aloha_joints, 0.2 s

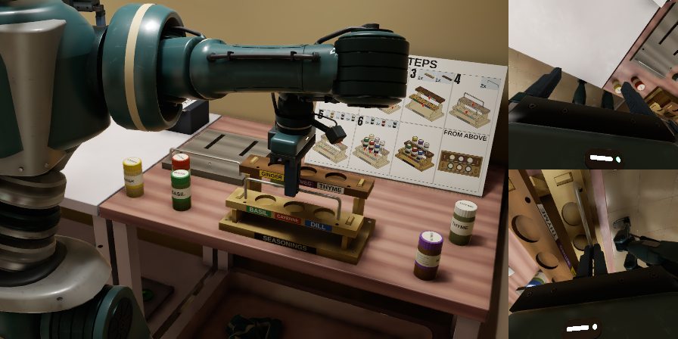R joints 65 114 -86 139 -98 69 -48, 215 -414 939, 2 -1 -100, -97 26 -2, 4. L joints 109 28 -94 88 -73 95 -120, 484 111 1119, 0 0 -100, 0 -100 0, 110. Torso joints 429. Base. Camera -719 -487 1446, 88 14 -45, 16 -99 2
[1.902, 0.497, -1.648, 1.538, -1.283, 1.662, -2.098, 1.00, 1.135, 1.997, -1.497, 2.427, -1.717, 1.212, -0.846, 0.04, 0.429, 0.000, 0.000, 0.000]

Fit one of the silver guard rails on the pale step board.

[1.902, 0.497, -1.648, 1.538, -1.283, 1.662, -2.098, 1.00, 1.130, 1.988, -1.504, 2.423, -1.728, 1.204, -0.839, 0.00, 0.429, 0.000, 0.000, 0.000]
